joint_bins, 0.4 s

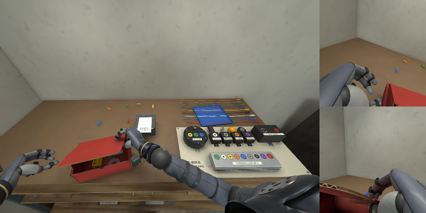R joints 8 21 -39 121 -10 -33 71, 497 21 955, 44 71 -55, 84 -10 53, 2, tips 10 39 123, 23 53 122, 7 59 123, -10 43 56, -22 42 51. L joints -2 78 -17 135 22 -41 113, 481 256 985, 39 -60 -70, -88 -48 -8, 21, tips 15 -32 125, 24 -75 126, 6 -61 126, -10 -41 65, -21 -39 59. Torso joints 707. Base. Head -22 40. Camera 127 -31 1428, 71 -29 -64, -38 -93 0

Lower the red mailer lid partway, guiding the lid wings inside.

128 128 128 128 128 128 128 0 130 129 127 128 128 128 128 130 129 128 128 128 128 128 128 191 112 115 125 193 89 84 22 128 126 128 128 137 128 128 131 128 128 129 129 128 128 129 128 128 128 128 128 128
